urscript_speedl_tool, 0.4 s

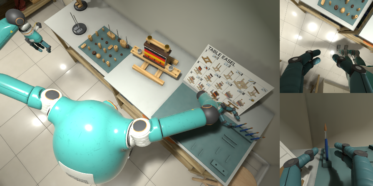R 549 1012 204, 73 0 -68, -68 0 -73, 41, tips 0 -29 145, 12 29 146, -12 29 146. L -562 800 579, 0 100 0, 95 0 -33, 30, tips 0 25 146, 12 -23 147, -12 -23 147. Base. Camera 1102, -2 93 36, 100 2 0

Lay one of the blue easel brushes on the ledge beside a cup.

speedl(in_tool([0.000, 0.000, 0.000, 0.00, 0.00, 0.00]), a=5) # right
rq_move(196) # right
set_thumb([0.000, 0.014, 0.000]) # right
set_index([0.000, -0.013, 0.000]) # right
set_middle([0.000, -0.016, 0.000]) # right
speedl(in_tool([0.000, 0.000, 0.000, 0.00, 0.00, 0.00]), a=5) # left
rq_move(194) # left
set_thumb([0.000, 0.000, 0.000]) # left
set_index([0.000, 0.000, 0.000]) # left
set_middle([0.000, 0.000, 0.000]) # left
set_base([0.000, 0.000, 0.000])
